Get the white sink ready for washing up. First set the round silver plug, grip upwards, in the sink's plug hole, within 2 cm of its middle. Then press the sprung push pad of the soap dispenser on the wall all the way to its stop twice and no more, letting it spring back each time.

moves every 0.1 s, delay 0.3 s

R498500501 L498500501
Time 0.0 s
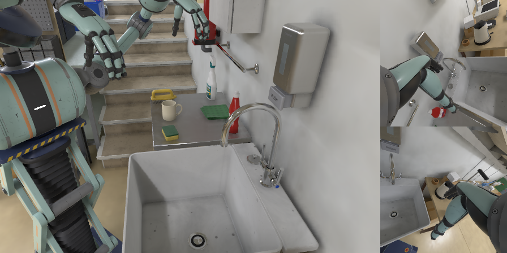C531 R452547391500600499580500441096t515488623i521606624m504606625r487607622e370509351 L500547477500600501419499559096t515512623i521394624m504394625r487393622e443550547

hold
R499499501 L498500502i501500500r500511501
L498500502i502500500m501500500r500542494
Li502500500m502500500r502563467
Lr503549448
Lr502521457
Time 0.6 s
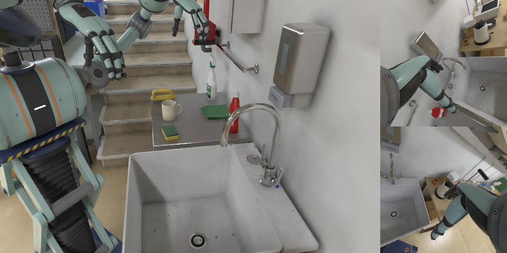C531 R452546391500600500580500441096t515488623i521606624m504606625r487607622e370509351 L500547477500600501419499559096t515512623i522395624m504394625r487411622e443550547

Lr501502478
Lr500500492
Li500502501
L501506503t500496501i500507501m500504500
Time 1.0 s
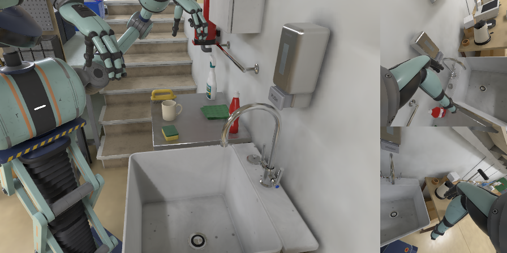C531 R452546391500600500580500441096t515488623i521606624m504606625r487607622e370509351 L500547477500600501419499559096t515512623i523394624m506394625r490460569e443550547

L506515504502499499500t500493501i500510501m500507500
L512526505503498499500t500491501i501511500m500510500
L516536507503497499500t500490500i501510500m500510500
L519544509503497499500t500490500i500510500m500511500
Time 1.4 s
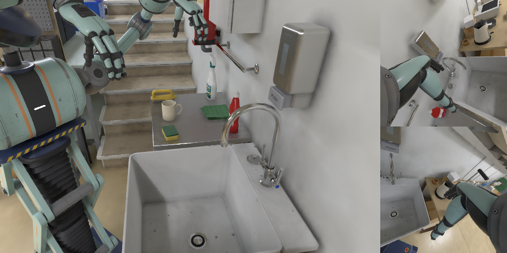C531 R452546391500600500580500441096t515488623i521606624m504606625r487607622e370509351 L501549477500600502419499558093t515508624i523402626m506398625r490460566e444552547

L520548509503497498500t500489500i500510500m500511500e515528500
L520546506503498498500t500489500i500510500m500511500e504515502
L518542505502499498500t500489500i500506500m500510500e496499502
L517543504502499498500t500490500i500505500m500505500e499500501
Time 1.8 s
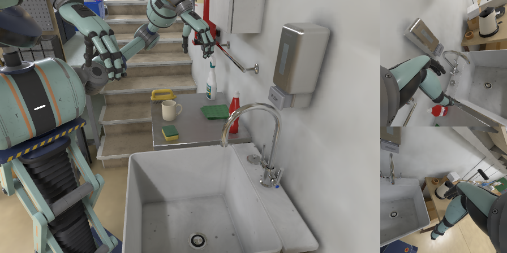C531 R453547391500600500580500441096t515488623i521606624m504606625r487607622e370509351 L511569479502600506416498555063t515494624i524417626m506414625r490460566e451566548

L519545503501499497500t500497500i500504500m500505500
L522547502501499497500t500497500m500504500
L524548501500499497500t500497500i500503500
L524547500500499497500t500501500i500501500m500501500
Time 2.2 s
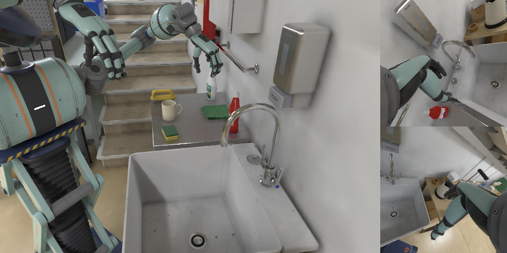C531 R452546391500600500580500441096t515488623i521606624m504606625r487607622e370509351 L519584480505600508415500553047t515484624i524423626m506421625r490460566e444564551

L524545499500499496500t500501500
L523545499500499496500t500499500i500499500m501501500
L524545499499499496500t500498500
L525545498499499496500
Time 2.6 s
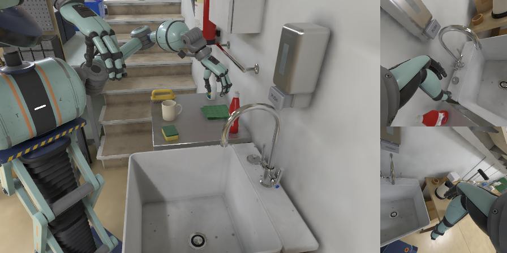C531 R452547391500600500580500441096t515488623i521606624m504606625r487607622e370509351 L530605480508599509415502552044t515484624i524426626m506424625r490460566e446565551

L526545497500499497500
L526545496500499497500
L526544496501498496500
L527543495501498496500
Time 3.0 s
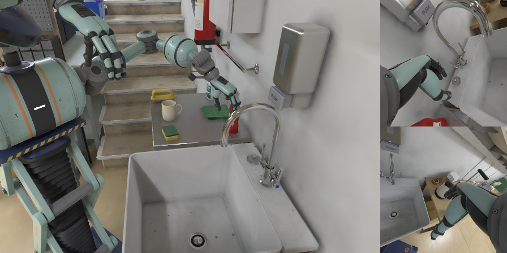C531 R452546391500600500580500441096t515488623i521606624m504606625r487607622e370509351 L541624479512599508414507551042t515482624i524425626m507425625r490460566e453570548

L528542494501497496500
L528542494502497496500
L528540494502497496500
L527536494503497497500
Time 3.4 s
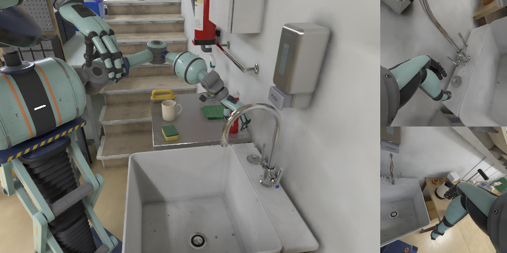C531 R452546391500600500580500441096t515488623i521606624m504606625r487607622e370509351 L553643477516598510413510549042t515482624i524425626m507425625r490460566e463582542

L524530494503496497500
L520524494503497498500
L514517496502497498500
L509510498
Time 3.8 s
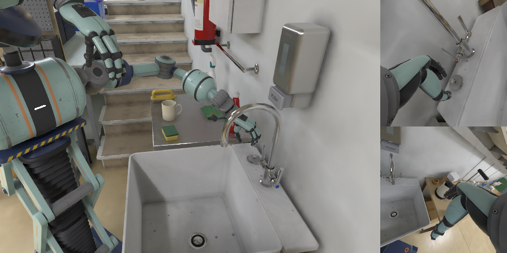C531 R452547391500600500580500441096t515488623i521606624m504606625r487607622e370509351 L565659474520597515411511545042t515482624i524425626m507425625r490460566e470596534

L504504500501499499500
hold
hold
hold
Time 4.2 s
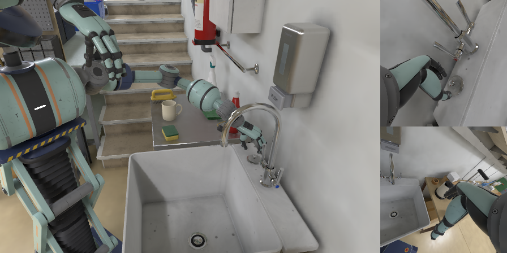C531 R452547391500600500580500441096t515488623i521606624m504606625r487607622e370509351 L570664473520596517411511543042t515482624i524425626m507425625r490460566e473602529

hold
L498498502
L497498502
L497498502
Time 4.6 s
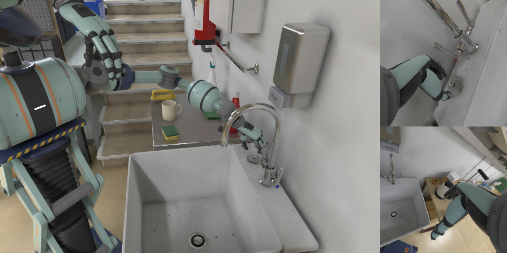C531 R452546391500600500580500441096t515488623i521606624m504606625r487607622e370509351 L570664473520596518411511543042t515482624i524425626m507425625r490460566e473602528

hold
hold
hold
L498501500
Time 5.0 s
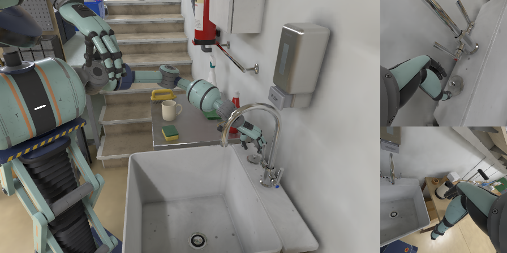C531 R452546391500600500580500441096t515488623i521606624m504606625r487607622e370509351 L569664473520596518411511543042t515482624i524425626m507425625r490460566e473602529

L498503499
L498504499
L498504499
L498504498
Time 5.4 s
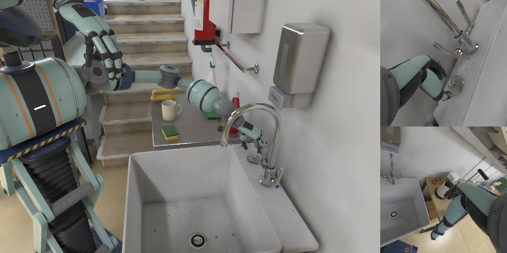C531 R452547391500600500580500441096t515488623i521606624m504606625r487607622e370509351 L569665473520596518411511543042t515482624i524425626m507425625r490460566e473602529

L498504498
L499504499
L499505499
L499505499
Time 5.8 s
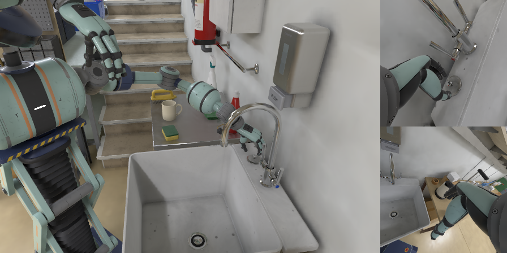C531 R452546391500600500580500441096t515488623i521606624m504606625r487607622e370509351 L569667472520596518410511543042t515482624i524425626m507425625r490460566e474603528

L500504500i500501500m500501500
L500504501t500498500i500502500
L500504501t500493499i500504499m499503499r500499499
L501505501t500498500i500502500m500501500r500499500
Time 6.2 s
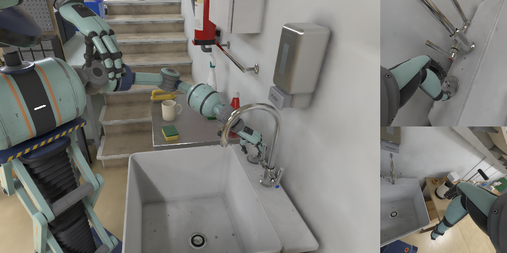C531 R452546391500600500580500441096t515488623i521606624m504606625r487607622e370509351 L570669471520596518410511543042t515482624i524425626m507426625r490460566e474605527

L501504501t500498500i500502500m500502500
L501504502t500502500i500499500m500499500r500500501
L502503502t500501500m500500501
L502504502t499500500i500500501m500501500
